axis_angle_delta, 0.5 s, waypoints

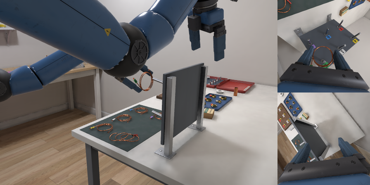R 745 -219 1165, 39 5 -92, -36 -91 -20, 94. L 698 -9 1043, 52 -62 -58, 72 -5 69, 67. Camera 126 -517 1227, 70 65 -29, 68 -73 0

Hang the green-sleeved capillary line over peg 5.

right position: 0.0 0.0 0.0
left position: -0.4 -0.7 1.4; rotation: -0.72 0.51 0.48 7.3; gripper: 6.1
